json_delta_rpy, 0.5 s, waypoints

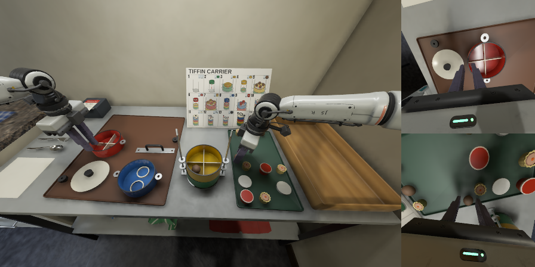R 486 -163 32, 6 11 -99, -89 46 0, 46. L 495 435 92, 0 0 -100, 100 -7 0, 22. Base. Head 0 45. Camera 151 0 502, 71 0 -71, 0 -100 0

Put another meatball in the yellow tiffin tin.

{"right": {"position": {"x": 0.0, "y": 0.3, "z": 3.5}, "grip": 0.21}, "left": {"rotation": {"roll": -0.1, "pitch": 0.1, "yaw": -0.1}}}
